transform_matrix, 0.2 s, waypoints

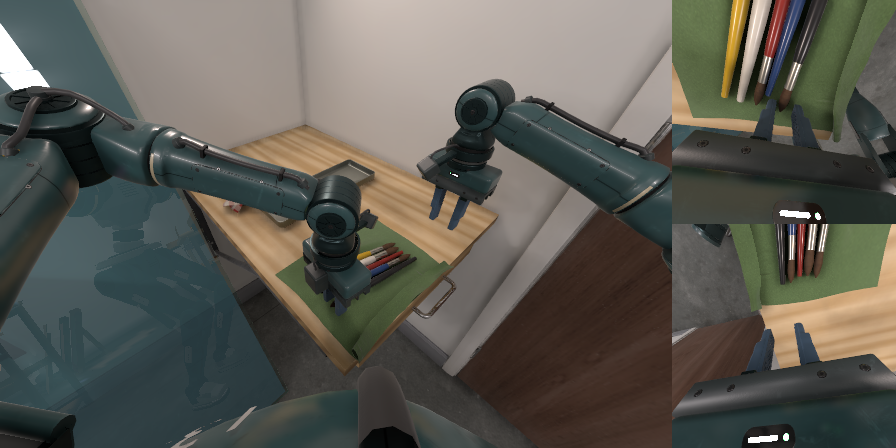R 526 -143 916, -1 0 -100, 64 77 0, 30. L 361 48 842, 0 0 -100, -71 -71 0, 23. Base. Head 8 42. Camera 112 12 1249, 74 10 -67, 14 -99 0
right matrix: -0.769 0.639 -0.005 0.526 0.639 0.769 0.000 -0.143 0.004 -0.003 -1.000 0.916; gripper: 0.030
left matrix: 0.709 -0.705 0.001 0.361 -0.705 -0.709 0.001 0.048 0.000 -0.002 -1.000 0.842; gripper: 0.023
base: 0.000 0.000 0.000
head: 0.139 0.731

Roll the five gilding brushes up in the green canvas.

right matrix: -0.769 0.639 -0.005 0.526 0.639 0.769 0.000 -0.144 0.004 -0.003 -1.000 0.916
left matrix: 0.703 -0.711 -0.007 0.361 -0.711 -0.703 0.000 0.048 -0.005 0.005 -1.000 0.838
